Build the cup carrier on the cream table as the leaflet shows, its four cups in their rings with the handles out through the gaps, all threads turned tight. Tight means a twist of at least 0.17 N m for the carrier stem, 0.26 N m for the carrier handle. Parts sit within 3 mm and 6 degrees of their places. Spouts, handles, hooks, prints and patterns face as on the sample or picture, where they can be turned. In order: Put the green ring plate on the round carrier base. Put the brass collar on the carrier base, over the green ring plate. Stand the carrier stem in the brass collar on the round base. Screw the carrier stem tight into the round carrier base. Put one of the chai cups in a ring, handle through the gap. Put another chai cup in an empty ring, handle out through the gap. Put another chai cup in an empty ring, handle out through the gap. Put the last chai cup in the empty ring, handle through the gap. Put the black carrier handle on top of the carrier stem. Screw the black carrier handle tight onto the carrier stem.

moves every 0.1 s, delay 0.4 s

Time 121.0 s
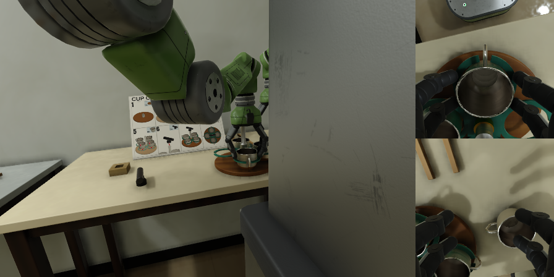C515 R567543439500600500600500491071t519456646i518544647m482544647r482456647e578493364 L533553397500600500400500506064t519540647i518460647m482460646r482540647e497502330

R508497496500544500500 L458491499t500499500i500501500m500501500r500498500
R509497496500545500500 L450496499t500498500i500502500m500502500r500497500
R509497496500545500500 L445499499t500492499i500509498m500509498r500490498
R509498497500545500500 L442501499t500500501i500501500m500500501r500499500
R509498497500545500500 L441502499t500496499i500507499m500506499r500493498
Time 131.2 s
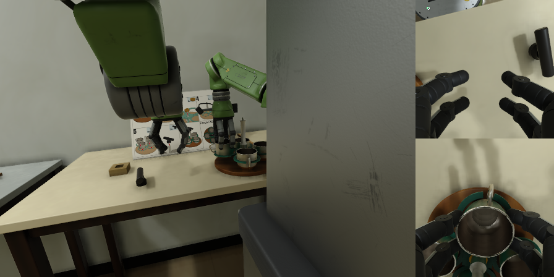C515 R516550415500600500487500599048t519469646i518533646m482532646r482467646e561509356 L473544396500600500400500506038t518527647i518473647m482473647r482527647e484497321

hold
hold
Rt500508498i500487497m500488497r500513497
Rt500503499i500496499m500496499r500504499
Rt500499500i500501500m500501500r500499500
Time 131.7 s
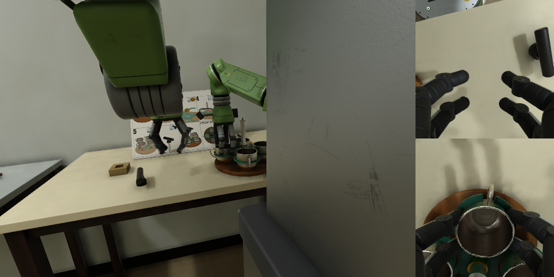C515 R516554415500600500487500599048t519469646i518533646m482532646r482467646e562510355 L473544396500600500400500506038t518527647i518473647m482473647r482527647e484497321

Rt500499500i500501500m500501500r500499500
Rt500498500i500501500m500501500r500498500
Rt500498500i500502500m500502500r500498500
Rt500494500i500506500m500505500r500494500
Rt500494500m500506500
Ri500504500m500504500r500496500
Ri500501500r500499500
R501498499 L500499499
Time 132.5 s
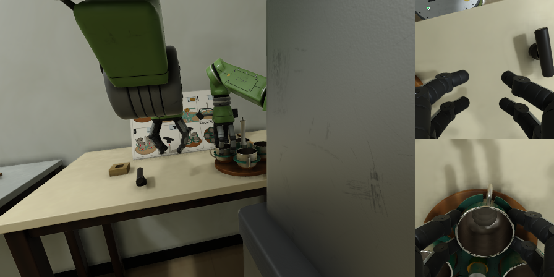C515 R516554415500600500487500599056t519464646i518536646m482536646r482464646e562510355 L473544396500600500400500506038t518527647i518473647m482473647r482527647e484497321

R501492499 L494499498500498500500
R501484500t500503500i500497500m500497500r500503500 L486498496500496500500
R501478505t500508500i500492500m500492500r500508500 L478497493500493500500
R501476511t500512500i500488500m500488500r500512500 L472497491500491501500
R502479525t500512500i500488500m500488500r500512500 L466498490500489501500
R504486538t500511500i500488500m500488500r500512500 L461500490500487500500
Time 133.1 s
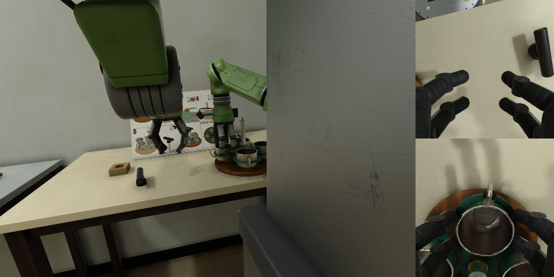C515 R516553415500600500487500599064t519460646i518540646m482540646r482460646e562509355 L472544396500600500400500505038t518527647i518473647m482473647r482527647e484497321

R508493549t500511500i500488500m500488500r500512500 L462504490500487500500
R514497552t500511500i500489500m500488500r500512500 L467508491500489501500
R531499540t500511500i500489500m500489500r500511500 L479512494500492501500
R550499522t500503499i500495498m500495498r500505498 L490514496500495501500
R561500500t500501500i500499500m500499500r500501500 L499509497
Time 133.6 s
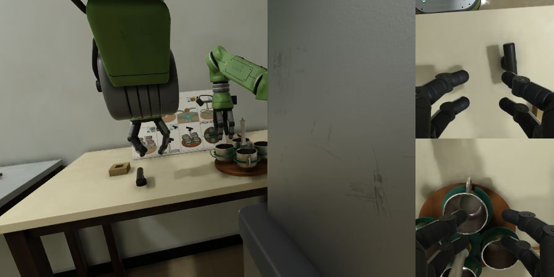C515 R517543424500600500487500599036t519475646i518526646m482526646r482474646e558504364 L457544392501600500401501488038t518527647i518473647m482473647r482527647e481497321

R562500486i500499500m500499500r500501500
R560500478t500505499i500494499m500493499r500507499
R557501476t500501500i500499500m500499500r500501500
R550502478t500501500i500499500m500499500r500501500
R541502481t500504499i500494498m500494498r500506498
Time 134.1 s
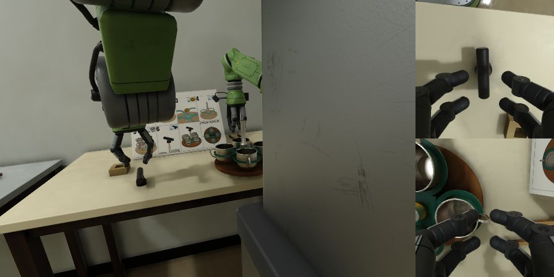C515 R538542440500600500487500599013t519486646i518515646m482514646r482486646e567503370 L447550389500600500403500475038t518527647i518473647m482473647r482527647e480500320

R532503485t500499500i500500501m500499500r500500501
R523503489t500504499i500494498m500494498r500506498 L500500499
R513502494t500499502i500502502m500503502r500497502
Rt500502500i500497499m500498500r500503499
R500500499t500498501i500503502m500504502r500496502
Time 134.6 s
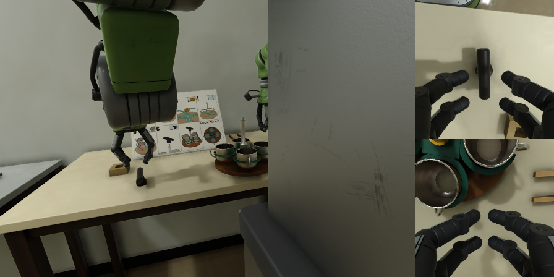C515 R562543431499600501487499599006t519489646i518511645m482510646r482489646e576507360 L447549389500600500403500475038t518527647i518473647m482473647r482527647e480500320

Rm500503501r500497501
Ri500503501
hold
Re500492496
R500499498 L501499499
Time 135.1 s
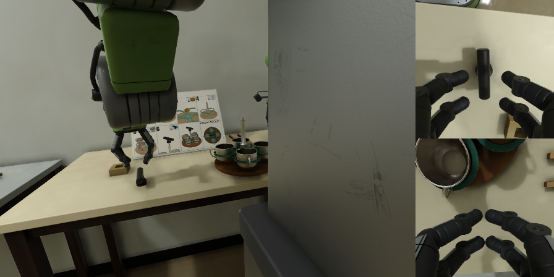C515 R569544428500600500487500599003t519490646i518509646m482509646r482491646e579508356 L447550389500600500403500475038t518527647i518473647m482473647r482527647e480500320

hold
hold
hold
L501505498500497500500
L501511497500494500500
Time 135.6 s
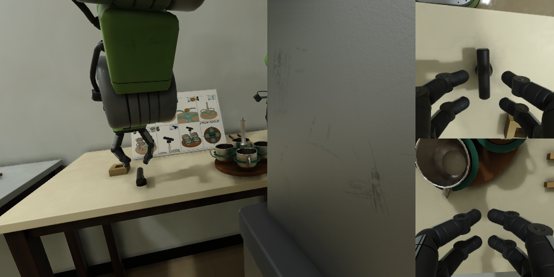C515 R569544428500600500487500599006t519489647i518511647m482511647r482489647e578507356 L447549389500600500403500475038t518527647i518473647m482473647r482527647e480500320

L501516498
L501518499
L501517499
L500514499
L500510499
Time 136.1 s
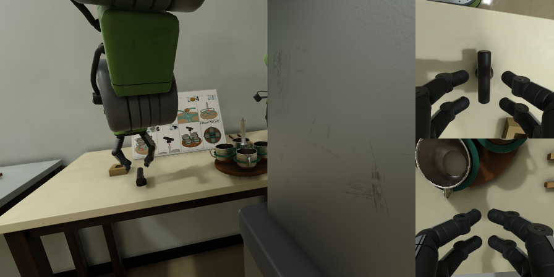C515 R569544428500600500487500599006t519489647i518511647m482511647r482488647e578507356 L447552388500600500405500470038t518527647i518473647m482473647r482527647e480501320

L500507499
hold
L501501499
hold
hold
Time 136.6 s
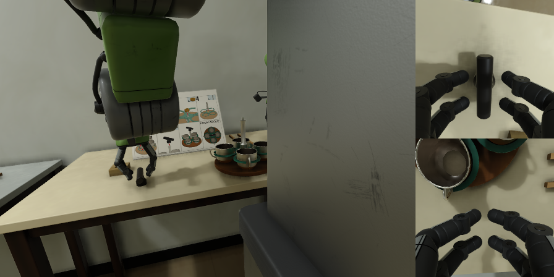C515 R568544428500600500487500599006t519489647i518511647m482511647r482488647e578507356 L447560389500600500405500470038t518527647i518473647m482473647r482527647e480504319

L500499499t500496500i500503500m500503500r500497500
Lt500494500i500505500m500505500r500495500
Lt500494500i500505500m500505500
Lt500494500i500505500m500505500r500495500
Lt500494500i500505500m500505500r500495500
Lt500494500i500505500m500505500r500495500
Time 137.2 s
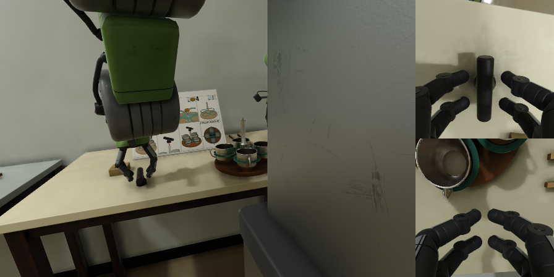C515 R569544428500600500487500599006t519489647i518511647m482511647r482488647e578507356 L447561388500600500405500470032t518524647i518475647m482475647r482525647e480504319

Lt500494500i500505500m500505500r500495500
Lt500494500i500505500m500505500r500495500
Lt500499500i500501500m500506500r500495500
Lt500494497i500508497m500508497r500493498
Lt500483492i500524489m500522489r500479490
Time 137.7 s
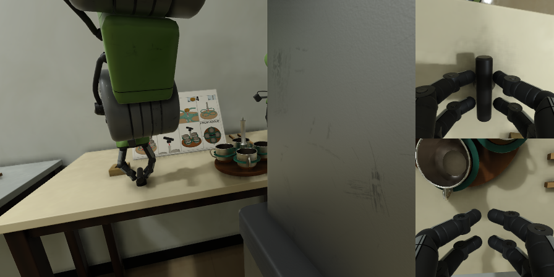C515 R569544428500600500487500599006t519489647i518511647m482511647r482488647e578507356 L447561388500600500405500470018t518515647i518482647m482482647r482518647e480504319

Lt500473486i500536480m500534480r500466480
R500499500500499500500 L500498499500499500500t500471483i500540476m500538476r500462476
R498500501499490501500 L501492499t500472484m500537477r500463477
R496502502498480503500 L503484500500498500500r500464478
R494504503497471506500 L511478502500497500500
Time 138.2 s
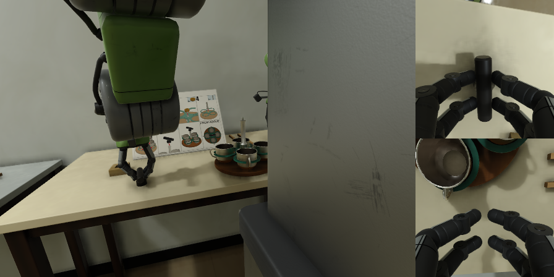C515 R569544428500600500487500599006t519489647i518511647m482511647r482488647e578507356 L447561388500600500405500470014t518513647i518483646m482485646r482515646e480504319

R493504503497465508500 L519475505500495500500
R492504504497460509500 L529473507500494500500
R491505505498458510500 L537473509500493500500
R491506505499457512500 L546472511500491499500
R491506505501457513500 L552472513500490499500
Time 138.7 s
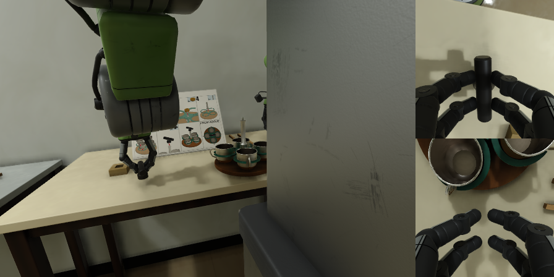C515 R566546429494600495451502587006t519489647i518511647m482511647r482488647e579505359 L451553390500600500406500465013t519512646i518483646m482485646r482514646e481502319

R491507505502457514500 L555471514500490499500
R491507505503457514500e501497509 L557471515500490499500e508480515
R492507504504458515500e500500508 L557471514500489499500e510472515
R492507504504458516500e501502507 L556471513500490499500e511471517
R493509503505460517500 L553473513500490499500e513479520
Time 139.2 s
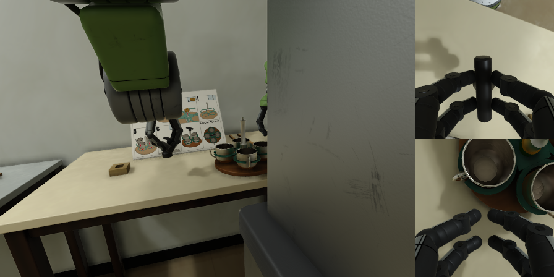C515 R561548432482597485407489536006t519489647i518511647m482511647r482488647e579502365 L472540395500600500412500453013t519512646i518483646m482485646r482514646e483499321

R494509503505463516500e501498509 L549474513500491499500e514483522
R497507502506469514500e501499509 L544477511500492499500e514483521
R498507501505476512500 L539479509500493499500e514483518
R499508500503486508500 L534481508501494499500
R500509498 L529484507501494500500
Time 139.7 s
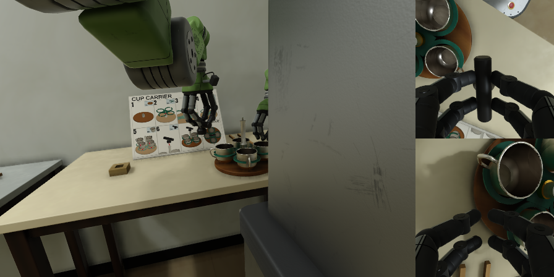C515 R556553434470591473418461459006t519489647i518511647m482511647r482488647e580500374 L503524404500600500423500436013t519512646i518483646m482485646r482514646e490486332

R500506498501499500500 L524487505500495500500
L520489504500496499500
L514491503
L510494501500498499500
L505496500
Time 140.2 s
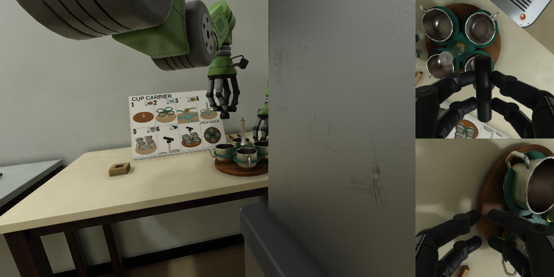C515 R556558434466589469435454440006t519489647i518511647m482511647r482488647e580500376 L520516409499600500431499428013t519512646i518483646m482485646r482514646e497479340

hold
hold
hold
hold
L498500499
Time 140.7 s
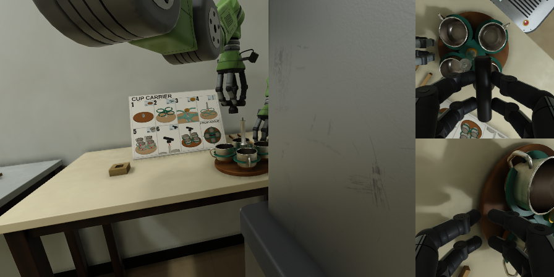C515 R556558435466589469435454440006t519489647i518511647m482511647r482488647e580500376 L525513410500600500433500426013t519512646i518483646m482485646r482514646e499477342

hold
L498499499
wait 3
L507500501501501500500
L514501504501502500500e507498508
L517502506501503500500e508495509
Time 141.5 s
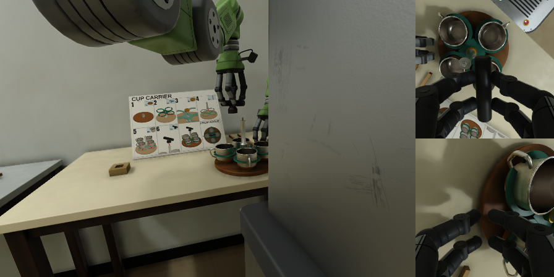C515 R556558435466589469435454440006t519489647i518511647m482511647r482488647e580500376 L524513410500600500433500426013t519512646i518483646m482485646r482514646e499477342

L515503505e507496508
L511505503500502499500e505499506
L508505502501502499500e503500503
L504507500e501501501
L501506499e500502500
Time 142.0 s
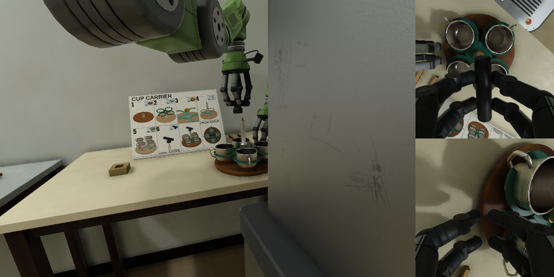C515 R556558435466589469435455440006t519489647i518511647m482511647r482488647e580500376 L530515413500600500430500428013t519512646i518483646m482485646r482514646e502476345

L499505499
L499504499
L499503499
L499502499
hold
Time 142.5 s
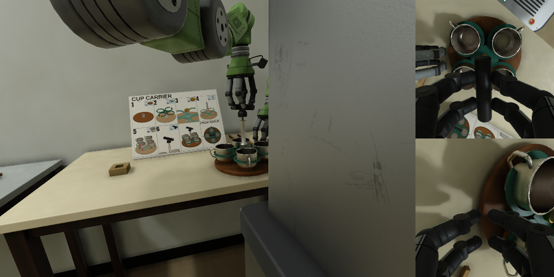C515 R556558435466589469435455440006t519489647i518511647m482511647r482488647e580499376 L533518414501600501429501429013t519512646i518483646m482485646r482514646e502476345

hold
hold
L499503498
L499505498500503500500
L499504499500517500500
L498502499500533500500
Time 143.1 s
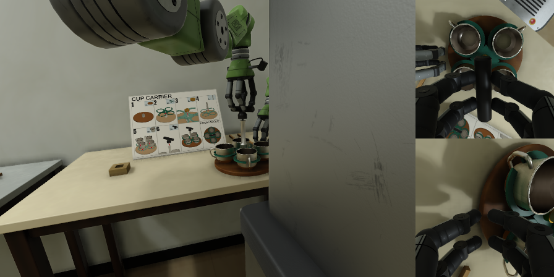C515 R556558435466589469435454440006t519489647i518511647m482511647r482488647e580499376 L533519414501600501429501429013t519512646i518483646m482485646r482514646e502478345

L499502500500548501500
L499502500500556501500
Re500501501 L499502500500560500500e499487499
L499502500500561500500
L499502499500561500500e500495500
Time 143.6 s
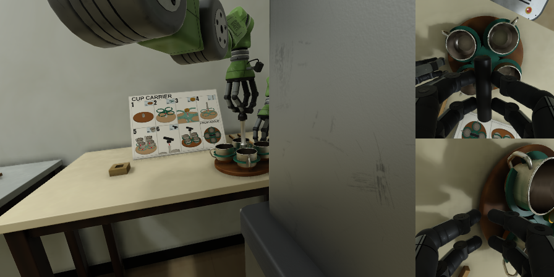C515 R556558434466589470435455440006t519489647i518511647m482511647r482488647e580499376 L533520414501600500407501463013t519512646i518483646m482485646r482514646e502476345

L499502499500561500500
L499502499500561500500e500498501
L500502499501561500500e501500501
L500502499501561500500e501502501
L500502499500562500500
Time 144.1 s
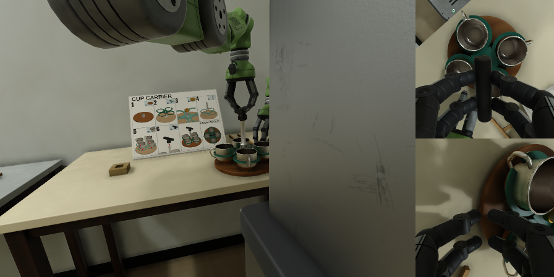C515 R556558434466589469435454440006t519489647i518511647m482511647r482488647e580500376 L533520414501600499417501555013t519512646i518483646m482485646r482514646e502472345

L500502498500561500500e501500501
L500502498500561500500e500502500
L499502498500561500500e500502500
R499499499 L499502498500561500500e500502500
L499502498500561500500e500503500
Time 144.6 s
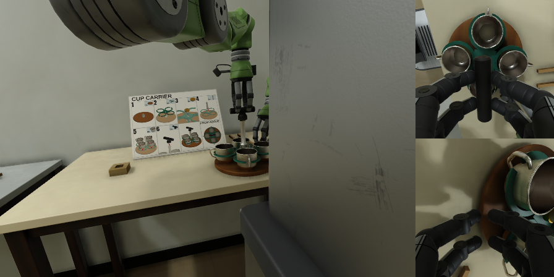C515 R556558434466589470435455440006t519489647i518511647m482511647r482488647e580500376 L533520414500600499520501598013t519512646i518483646m482485646r482514646e502470345

L499502498500560500500e500502500
L499502498500554500500e500503500
L499502498500544500500t500480490i500531484m500530484r500472485
L498500498499527499500t500493497i500512496m500511496r500490496
L497497499t500501500i500499500m500499500r500501500
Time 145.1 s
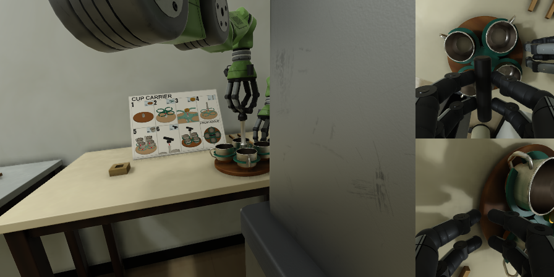C515 R556558434466589470435455440006t519489647i518511647m482511647r482488647e580501376 L533520414499600500596501529013t519512646i518483646m482485646r482514646e503471345

Re500498501 L498492499500500499500t500501500e500500502
L498487498501494500500t500501500i500498500m500498500r500501500e501501503
Re500498501 L499484498500481500500t500501500i500498500m500498500e502502504
L499487498500466500500t500507500i500494500m500494500r500506500
L500492499500452500500t500507500i500496500
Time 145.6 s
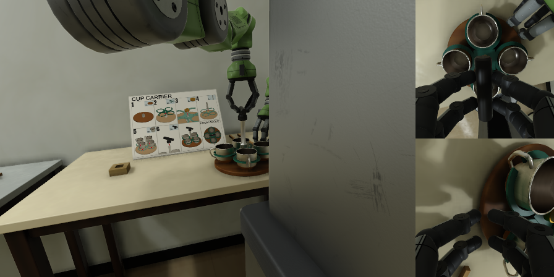C515 R556558435466589469435454440006t519489647i518511647m482511647r482488647e580501376 L533519414500600500599500488017t519515647i518482647m482484647r482517646e502470345

L500497499500444500500i500498500
L499499499500440500500e501504503
L499499499500439500500t500501500e500500502
L499499498500438500500e500498501
L499500498500438500500e500500501
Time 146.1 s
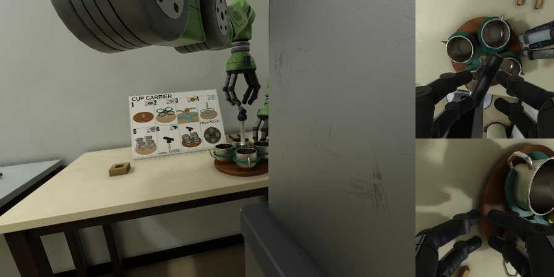C515 R556558435466589469435454440006t519489647i518511647m482511647r482488647e580500376 L533514414500600500586500551028t519521647i518477647m482479646r482521646e503473346

L499500499500439500500e500500501
L499500499500439500500e500500501
L499499499500439500500e500499501
L500500498500438500500
L500501498500438500500e500504501
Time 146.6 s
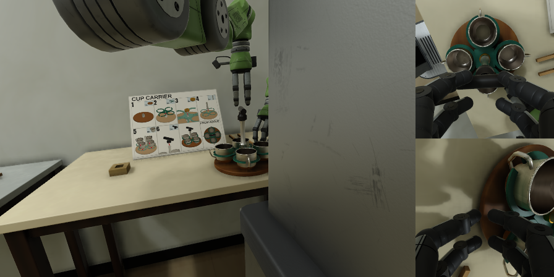C515 R556558435466589469435454440006t519489647i518511647m482511647r482488647e580500376 L533514414500600500504500600029t519522647i518478647m482478646r482522646e503473346

L499503499500441500500e499502500
L499508499500453499500
L499513499500467500500t500497500i500503500m500502500r500498500
L499512499500482500500t500495500i500505500m500504500r500496500
L499509499t500495500i500505500m500504500
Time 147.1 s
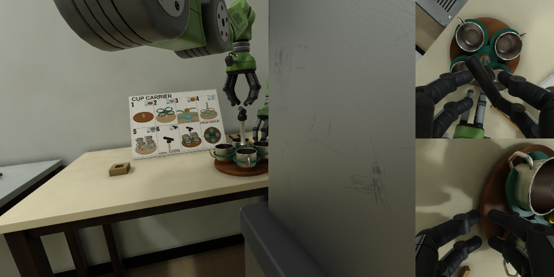C515 R556558435466589470435455440006t519489647i518511647m482511647r482488647e580500376 L533515414500600500409500541029t519522647i518478647m482478646r482522646e503474346

L499505499t500495500i500505500m500504500r500496500
Lt500495500i500505500m500504500r500496500
Lt500495500i500501500m500504500
Lt500500499m500504500r500501500
L500500498500503500500t500497499i500503499m500501500r500499500
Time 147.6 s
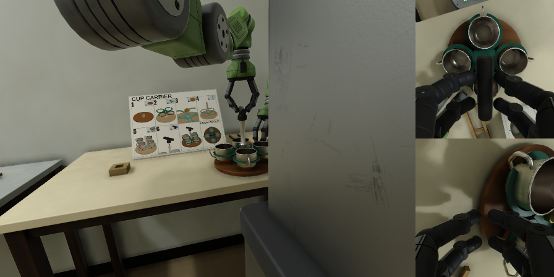C515 R556558435466589469435454440006t519489647i518511647m482511647r482488647e580500376 L533520414500600500401500510020t519517647i518482647m482481646r482519646e503479346

Re500500501 L500500498500517500500t500487495i500518493m500515494r500484494e499494499
L499500498500533500500t500477489i500532484m500528485r500470485
L499500498500547500500t500471484i500540476m500536478r500460477
L499501498501555500500r500462477
L499501499501559499500r500463478
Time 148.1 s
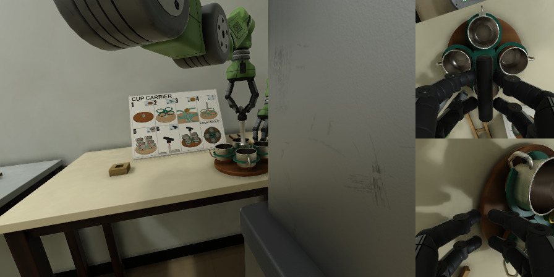C515 R556558435466589469435454440006t519489647i518511647m482511647r482488647e580500376 L533520414500600500402500520016t519515647i518483647m482486646r482518647e503478346

L499502499500560500500
L499502499500560500500
L499502498500559500500
L499502498500559500500e500499500
L499502498500560500500e500503501
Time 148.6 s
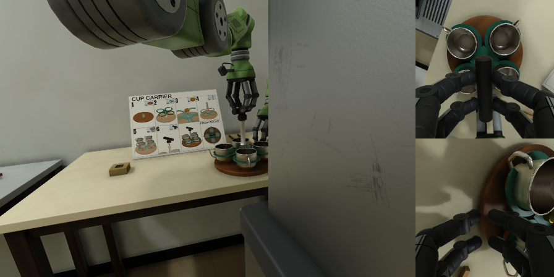C515 R556558434466589469435454440006t519489647i518511647m482511647r482488647e580500376 L533520414500600500460500592013t519513646i518484646m482486646r482515646e502473345

L499501498500560500500e500503501
L499502498500560500500e500501501
L499502498500560500500e500502501
L499502498500559499500
L499502498500552499500e500502501
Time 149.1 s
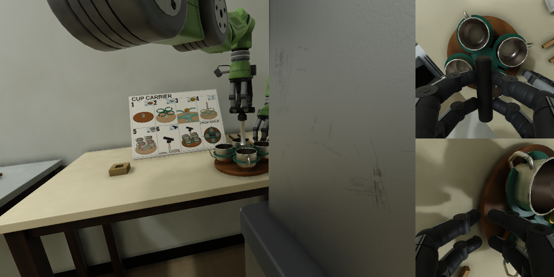C515 R556558435466589470435454440006t519489647i518511647m482511647r482488647e580500376 L533520414500600500561501580013t519513646i518484646m482486646r482515646e502471345

L499501498500543500500t500479490i500531484m500528485r500471485
L499499498500526500500t500493497i500512496m500510496r500489496
L499497499t500501500i500499500m500499500r500501500
Re500498501 L499492499500499500500t500501500i500499500m500499500e501500503
L499487498500493500500t500501500i500499500m500499500r500501500e501499504
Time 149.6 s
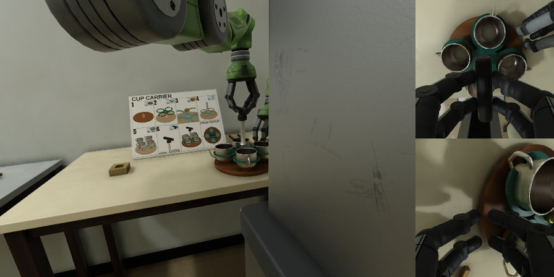C515 R556558435466589469435455440006t519489647i518511647m482511647r482488647e580501376 L533520414500600500600500496013t519513646i518484646m482486646r482516646e502471344

L499484498500481500500t500501500i500498500m500498500r500501500e501498504
L499487499500466500500t500507500i500495500m500494500r500506500
L499491500500452500500m500494500r500505500
L499497499500443500500
L499500499500440500500
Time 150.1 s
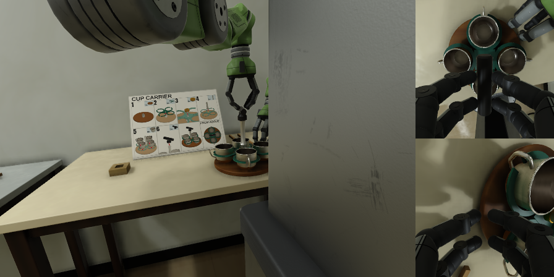C515 R556558435466589469435454440006t519489647i518511647m482511647r482488647e580501376 L533516414500600500600500499018t519515647i518482647m482484646r482517646e502470345

L500500498500439500500m500498501e501503503
L499499498500438500500e500498501
L499499498500439500500e500498501
L499500499500439500500e500500502
L499499499500438500500e500499502
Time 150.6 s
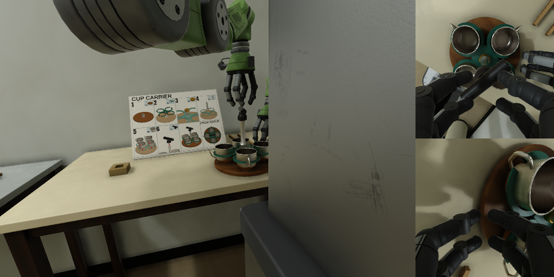C515 R556558435466589469435454440006t519489647i518511647m482511647r482488647e580501376 L533514414500600500556500583028t519522646i518478647m482478646r482522646e503474346

L499499499500438500500e500500501
L499500498500438500500e500501502
L500501498500439500500e500502502
L500503499500441500500e500502501
L499508499500453500500
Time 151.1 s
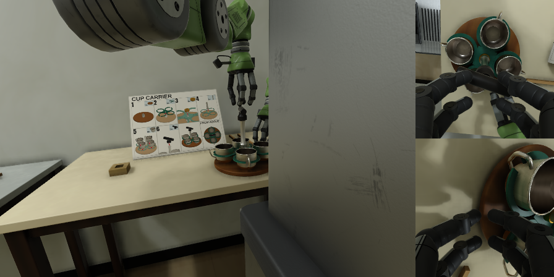C515 R556558435466589469435454440006t519489647i518511647m482511647r482488647e580500376 L533514414500600500452500588028t519522646i518478647m482477647r482522646e503473346

L499513499500467500500t500497500i500503500m500504500r500498501
L499513499500482500500t500495500i500505500m500506500r500496501
L499509499i500505500r500496500
L499505498t500495500i500506500m500506500r500494500
Lt500495500i500506500m500506500r500494500
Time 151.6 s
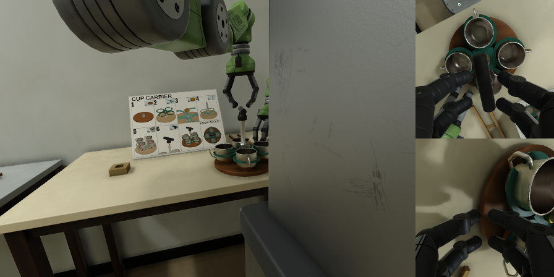C515 R556558435466589469435455440006t519489647i518511647m482511647r482488647e580501376 L533517414500600500402500521028t519522646i518478647m482477647r482522646e503475346

Lt500495500i500501500m500506500r500495500
Lt500495498i500509497m500509497r500492497
L499500499500503500500t500485492i500524488m500523488r500477488
L499500499500517500500t500476487i500537479m500536478r500464479
L499499499500533499500t500474485i500539476m500538475r500462476
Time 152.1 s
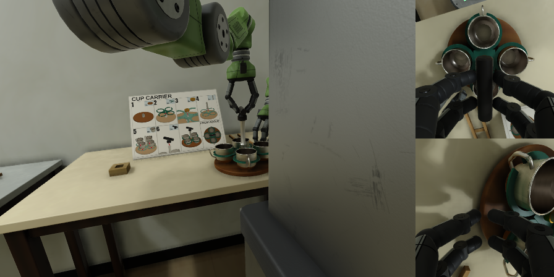C515 R556558435466589469435454440006t519489647i518511647m482511647r482488647e580501376 L533520414500600500401500511017t519515647i518483647m482484648r482517648e503479346

L499500498500547499500m500537476r500463477
L499500498501556500500i500538477m500537477
L499501498501559500500r500463478e499488497
L499501499500560500500
L499502499500560500500
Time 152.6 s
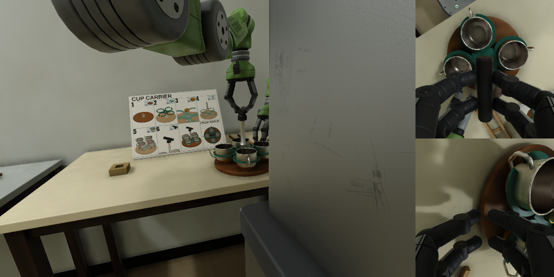C515 R556558435466589469435454440006t519489647i518511647m482511647r482488647e580501376 L533520414500600499413501550013t519513646i518485646m482486646r482515646e502477346

L499501499501560500500e500497500
L499501499500561500500e500502500
L499501499500560500500
L499501499500560500500e500501500
L499501499500560500500e500503500
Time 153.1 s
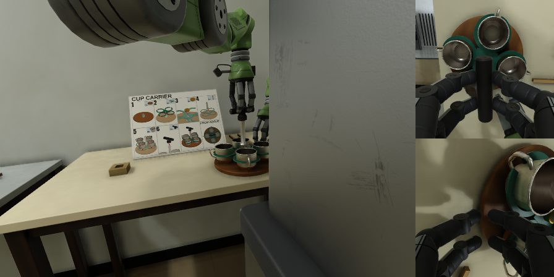C515 R556558434466589469435455440006t519489647i518511647m482511647r482488647e580500376 L533521414500600500502500600013t519513645i518484646m482486646r482515646e502471345

L499501499500560500500
L499501499500559499500e499499500
L499501499500553499500e499503500
L499501499500544500500t499481491i500530484m500529484r500471485
L499499499500526500500t500493497i500511496m500511496r500489496
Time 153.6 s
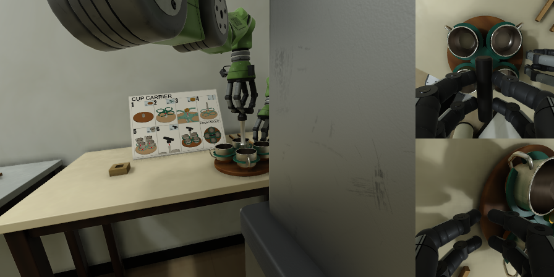C515 R556558434466589470435454440006t519489647i518511647m482511647r482488647e580500376 L533521414499600500589501546013t519513645i518484646m482486646r482515646e502471345

L499496499t500501500i500499500m500499500r500501500
Re500498501 L499492498500500500500t500501500i500499500m500499500e500501502
L499487498500494500500t500501500i500499500m500499500r500501500e501499503
L499485498500480500500t500501500i500498500m500498500r500501500e501498504
Re500499501 L499487499500466500500t500505500i500495500m500493500r500505500e501500505
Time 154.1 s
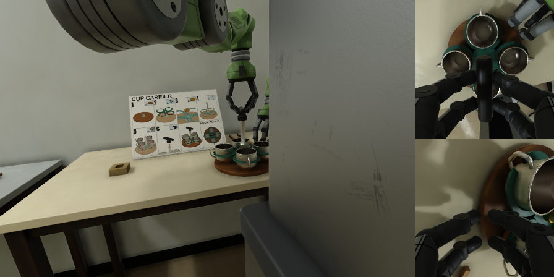C515 R556558435466589469435455440006t519489647i518511647m482511647r482488647e580501376 L533520414500600500599500485015t519514646i518484646m482485647r482516646e502471344

L499491499500452500500t500506500
L499496499500444500500
L499500499500440500500t500503501i500498500
L500500499500439500500e501504502
L500499499500438500500e500499501
